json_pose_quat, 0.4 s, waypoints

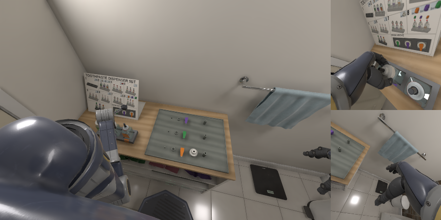R 411 -361 335, 0 0 -100, 100 9 0, 96, tips 15 -12 123, 21 106 124, 4 106 125, -13 107 122, -28 104 102. L 333 516 126, 0 -1 -100, -37 -93 1, 41, tips 16 -19 124, 24 -76 125, 7 -76 125, -10 -40 63, -21 -39 57. Base. Head 26 50. Camera 101 33 772, 58 28 -77, 44 -90 0
{"right": {"position": [0.411, -0.361, 0.335], "rotation": [0.000, -0.675, -0.738, 0.000], "gripper": 0.096, "thumb": [0.015, -0.012, 0.123], "index": [0.021, 0.106, 0.124], "middle": [0.004, 0.106, 0.125], "ring": [-0.013, 0.107, 0.122], "little": [-0.028, 0.104, 0.102]}, "left": {"position": [0.333, 0.516, 0.126], "rotation": [0.004, 0.982, -0.188, 0.000], "gripper": 0.041, "thumb": [0.016, -0.019, 0.124], "index": [0.024, -0.076, 0.125], "middle": [0.007, -0.076, 0.125], "ring": [-0.010, -0.040, 0.063], "little": [-0.021, -0.039, 0.057]}, "base": [0.000, 0.000, 0.000], "head": [0.455, 0.874]}

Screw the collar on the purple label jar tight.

{"left": {"position": [0.334, 0.516, 0.126], "rotation": [0.004, 0.840, -0.542, 0.000], "gripper": 0.026, "thumb": [0.016, -0.037, 0.120], "index": [0.023, -0.066, 0.123], "middle": [0.006, -0.065, 0.122], "ring": [-0.010, -0.040, 0.059], "little": [-0.021, -0.039, 0.054]}}
